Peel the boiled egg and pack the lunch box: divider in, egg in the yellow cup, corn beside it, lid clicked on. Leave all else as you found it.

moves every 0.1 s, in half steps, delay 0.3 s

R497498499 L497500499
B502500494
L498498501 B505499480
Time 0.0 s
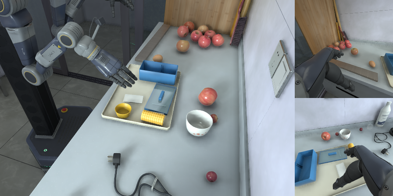C542 R480620421540579546569507428096t515488623i521606624m504606625r487607622l472604602e385631434 L467606550543577453411526462096t515512623i521394624m504394625r487393622l472396602e380631534

R500500500 B510498462
B514497448
B516497441
B515497444
B512498454
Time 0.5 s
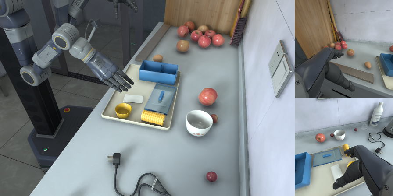C542 R476620412544579543563506423096t515488623i521606624m504606625r487607622l472604602e384631432 L474605541539577449409526469096t515512623i521394624m504394625r487393622l472396602e385631532

B507499471
hold
hold
hold
hold
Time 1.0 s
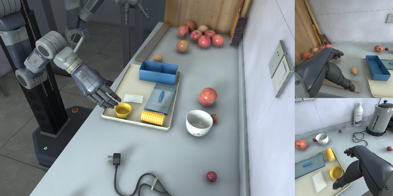C542 R469620392550579535550507414096t515488623i521606624m504606625r487607622l472604602e381631428 L488606520530577444405526484096t515512623i521394624m504394625r487393622l472396602e399631526

hold
hold
hold
hold
hold
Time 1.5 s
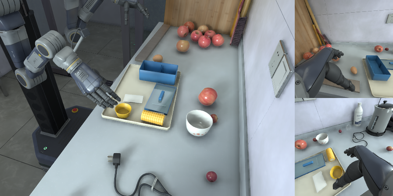C542 R469620393550579535550507414096t515488623i521606624m504606625r487607622l472604602e381631428 L488606521531577444405526484096t515512623i521394624m504394625r487393622l472396602e399631526

Lr500504501
Li501500500m501500500r500524499l501512505
Li502500500m502500500r501557481l505543504
Li502500500r502558455l507562480
Lr503535451l505548456
Lr501510470l502519459
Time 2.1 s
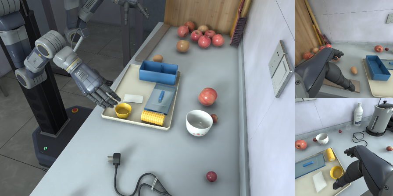C542 R469620393550579535550507414096t515488623i521606624m504606625r487607622l472604602e381631428 L488606521531577444405526484096t515512623i521394624m504394625r487402623l472399604e399631526

Lr501501490l500501478
Ll500498494
L502502499502504499500t500495501i500509501m500506500r500499496l501499496
L508510494506512498500t500488501i500515501m500512500
L517520489512524497500t500488501i501513500m500512500
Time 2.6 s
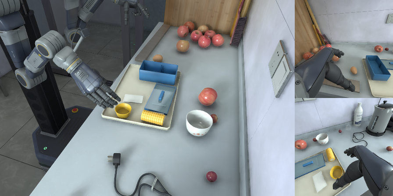C542 R469620393550579535550507414096t515488623i521606624m504606625r487607622l472604602e381631428 L488606521531577444405526484096t515512623i523394624m506394625r490461571l478462563e399631526

L529530483521538495500t500487500i501511500m500512500r500500499
L538538477525548495500t500488500i500512500m500512500
L541544475527552494500t500488500i500505500m500512500
L540544473529552493500t500495500i500505500m500505500
L540544473529552493500t500496500i500504500m500505500
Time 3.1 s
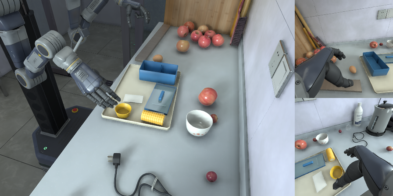C542 R469620393550579535550507414096t515488623i521606624m504606625r487607622l472604602e381631428 L492610518523582447404529504073t515498624i524411625m506408625r490460567l479461559e405632529

L540544473529554493500t500497500
L539544471529554493500t500496500r500500499
L540544473529552493500t499500500
L539544471529552493500t500499500
L537544473529552493500
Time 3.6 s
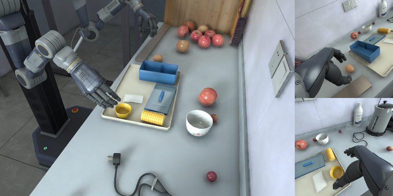C542 R469620393550579535550507414096t515488623i521606624m504606625r487607622l472604602e381631428 L502623512504593464421526556051t515487624i524422625m506420625r490460567l479461559e422630536

L535544474529552493500
L532540476524546493500
L524528482518534495500
L515518487512522497500
L505508494505510497500
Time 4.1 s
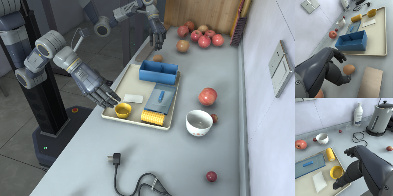C542 R469620393550579535550507414096t515488623i521606624m504606625r487607622l472604602e381631428 L513636505498599490461509592048t515485624i524422625m506421625r490460566l479461559e440623540

hold
L498498501500500500500
L498498501
hold
hold
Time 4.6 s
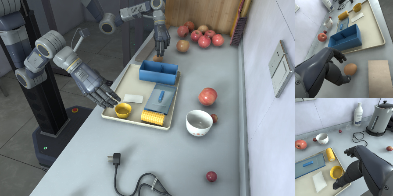C542 R469620393550579535550507414096t515488623i521606624m504606625r487607622l472604602e381631428 L517641502500600500479500598048t515485624i524422625m506421625r490460566l479461559e446619540

hold
L496498501
L496496501
hold
hold
L499516498
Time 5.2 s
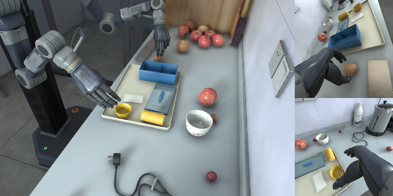C542 R469620393550579535550507414096t515488623i521606624m504606625r487607622l472604602e381631428 L517641503500600500479500598048t515485624i524422625m506421625r490460566l479461559e446619540

L499532498
L497538499
L497532499
L497518499
L497506499
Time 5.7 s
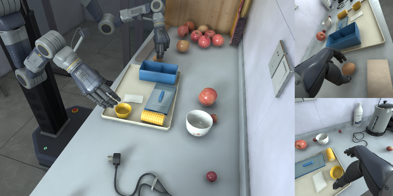C542 R469620393550579535550507414096t515488623i521606624m504606625r487607622l472604602e381631428 L517645502499600500479500598048t515485624i524422625m506421625r490460566l479461559e445620539

hold
Lt500496500i500504500m501504500
Lt500495500i500505500m501505500
Li500505500m500505500
Lt500496500i500505500m500502500
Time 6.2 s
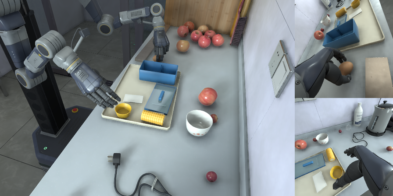C542 R469620393550579535550507414096t515488623i521606624m504606625r487607622l472604602e381631428 L517649502500600500479500598048t515485624i524422625m506421625r490460566l479461559e443621539

Lt500501500i500505500m500500499
Lt500499500i500501500m500502500
Lt500493499i500502499m500504499r500499499l500500499
Lt501488498i499503499m500506499r500500497l500500497
Lt501487498i499505499r500500497
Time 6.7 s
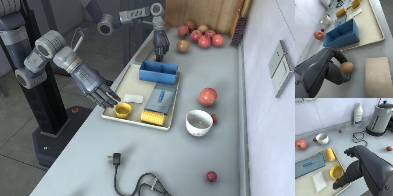C542 R469620393550579535550507414096t515488623i521606624m504606625r487607622l472604602e381631428 L517649502500600500479500598040t515482625i524429626m507425625r490460566l479461559e443621539

Lm500507498r500500497l501500497
Li500506499r500500497
Lr500500497l501499498
Lt501488498r500500497l500500498
hold
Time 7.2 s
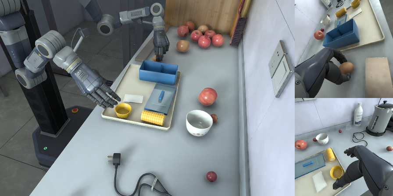C542 R469620393550579535550507414096t515488623i521606624m504606625r487607622l472604602e381631428 L517649502500600500479500598037t515480624i524429625m507426625r490460562l479461556e443621539

Li499505499r500499497l500500498
L498496501500498500500
L500482500500492500500
L504466499499486498500r499499499l500499499
L513464498499468498500
L523468499500452500500
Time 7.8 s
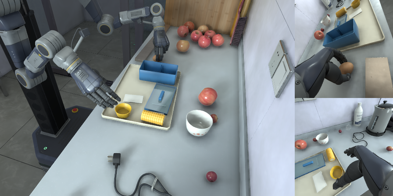C542 R469620393550579535550507414096t515488623i521606624m504606625r487607622l472604602e381631428 L517649502500600500478500598037t515480624i524429625m507427625r491459557l479460552e443621539

L526472499500444500500r500498499l500499499
L528472498500440500500
L527472496500440500500
L527472496500440500500
L526472499502440499500
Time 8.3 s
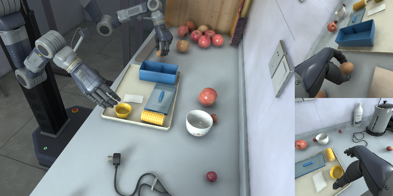C542 R469620393550579535550507414096t515488623i521606624m504606625r487607622l472604602e381631428 L522640502500600500447500585037t515480624i524429625m507427625r490458556l478459551e443622537

L526470499502440499500
L528470498500440500500
L528472498500440500500e526484485
L528472498500440500500e529482483
L528472498499440498500e533478478
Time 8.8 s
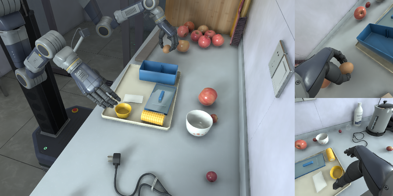C542 R469620393550579535550507414096t515488623i521606624m504606625r487607622l472604602e381631428 L529633502500600500410500543037t515480624i524429625m507427625r490457556l478458551e444622533

L525472498500442500500
L523474499500446500500
L519480499500456500500
L512510499500470500500
L507634500502486499500
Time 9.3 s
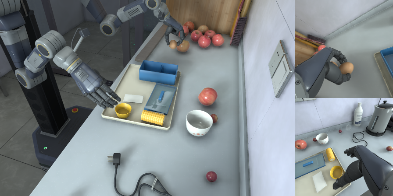C542 R469620393550579535550507414096t515488623i521606624m504606625r487607622l472604602e381631428 L537626501500600500401500489037t515480624i524429625m507427625r490457556l478458551e452616528

L500722500
L494552502500500500500
L496326501
L497334499
L494464499
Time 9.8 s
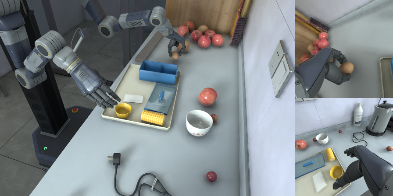C542 R469620393550579535550507414096t515488623i521606624m504606625r487607622l472604602e381631428 L541649501499600501406500465037t515480624i524429625m507427625r490457556l478458551e448619525

L497554499e483516511
L498582501
L498592504
L498586501
L497566499
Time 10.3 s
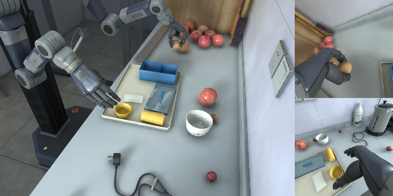C542 R469620393550579535550507414096t515488623i521606624m504606625r487607622l472604602e381632428 L541631501500600500406500465037t515480624i524430625m507427625r490457556l478458551e453615524

L497544499t501491498i499503499m499505499
L497520499t500497500i500501500m500502500
Lt500501500i500499500m500499500
Lt500503500i500498500m501498500
L498500501t500504500i500496500m500497500
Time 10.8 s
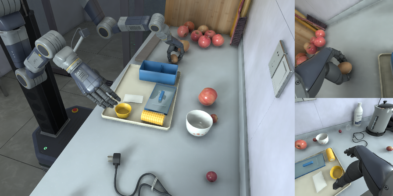C542 R469620393550579535550507414096t515488623i521606624m504606625r487607622l472604602e381632428 L541651501500600500406500465037t516480624i524429625m507427625r490457556l478458551e447620525

Lt500504500i500495500m500496500
Li500495500m500498500r500502504l500501503
Lt500501500m500499500r500501503
Lr500502507l501502506
Li500499500l500501503
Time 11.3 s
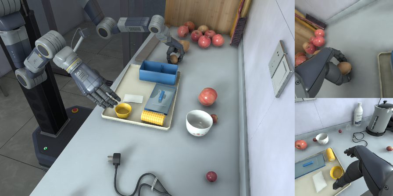C542 R469620393550579535550507414096t515488623i521606624m504606625r487607622l472604602e381632428 L541652501500600500406500465045t516484624i524425625m507423625r490457556l478458551e446620525

Lr500500504
Lr500500502l500500502
Lr500500502
hold
L498494501t500499500l501501502
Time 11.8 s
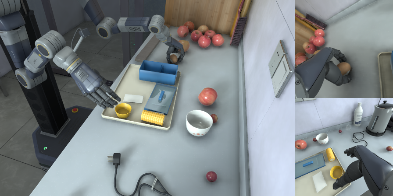C542 R469620393550579535550507414096t515488623i521606624m504606625r487607622l472604602e381632428 L541652501500600500406500465048t516485624i524422625m507422625r490459564l478460556e446620525

L498478501t500494499i500502500m499503499l501500501
L498460501500502500500t499499500i500500501m499500500l501500501
L493454504500512500500t500495500i500502500m500502500
L490462510500522500500t500501500i500501500m500499500
L490494510500518500500
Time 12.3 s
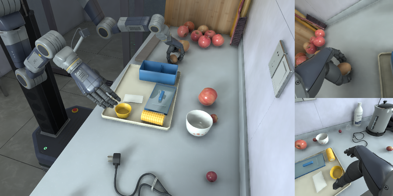C542 R469620393550579535550507414096t515488623i521606624m504606625r487607622l472604602e381632428 L540650501500600500406500465046t516484624i524422625m506423625r490459566l479461559e447620525

L493522504500508500500i500499500m500499500
L496524501
L498508501
hold
Lt500496500i500504500m500499500
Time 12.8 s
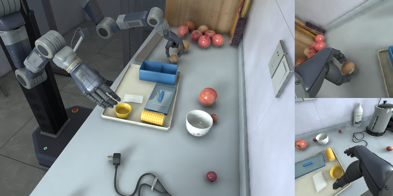C542 R469620393550579535550507414096t515488623i521606624m504606625r487607622l472604602e381632428 L539646502500600500403500477045t515483624i524423625m506423625r490459566l479461559e445621527

Lt500495500i500510500
Li500505500
Lt500497500i500499500
Lt500499500i500502500m500501500
Lt501489498i499508499m500506499r500500499l500500499
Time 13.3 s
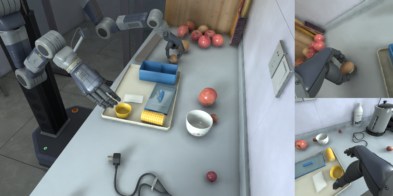C542 R469620393550579535550507414096t515488623i521606624m504606625r487607622l472604602e381632428 L539647502500600500403500477039t515479624i524429625m506422625r490459566l479461559e445621527

Lt502477494i498514497m500512497r500500497l500500497
Lt503468489i498517495m500515496
Lt503473490i498517495m500510497r500500497l501500497
L498508501t501479493i499515496m500512497r500500497
L497520502t500489497i499509498m499508498l500499498
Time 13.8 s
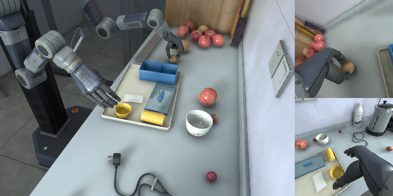C542 R469620393550579535550507414096t515488623i521606624m504606625r487607622l472604602e381632428 L539647502500600500403500477028t515473623i523431625m506428624r490459564l479461557e445621527

L496526505499500503500t500496499i499505499m500502500r500500497l500499498
L496532505t500498500i499502500m500500501
L495536506t499501501i500499500r499500500l501500501
L493536507t498505502i500495501m500500502r500500503l500500502
L496534508t498507502i500493501m500501501r500500504l500501505
